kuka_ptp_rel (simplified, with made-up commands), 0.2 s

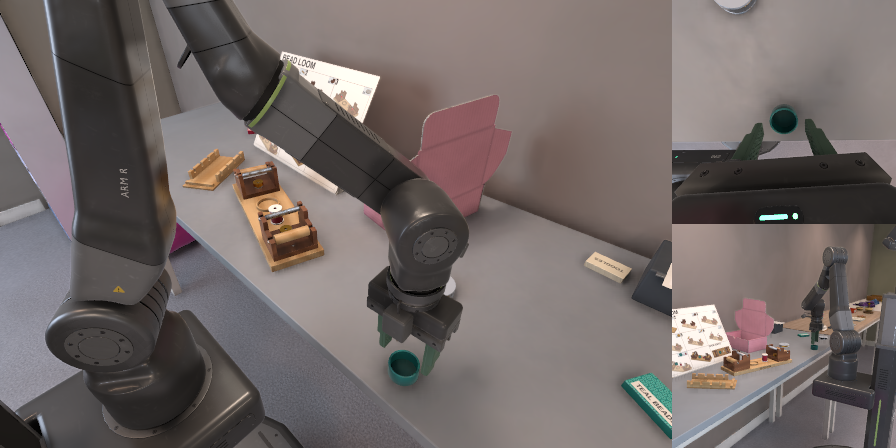R joints 36 26 105 0 48 -40, 333 -276 54, 0 0 -100, 7 -100 0, 59. Torso joints 387. Base. Camera 54 -440 514, 55 59 -59, 72 -70 -3

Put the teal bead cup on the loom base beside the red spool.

PTP_REL {A1 -0.03, A2 0.05, A3 0.19, A4 0.00, A5 -0.24, A6 0.03}
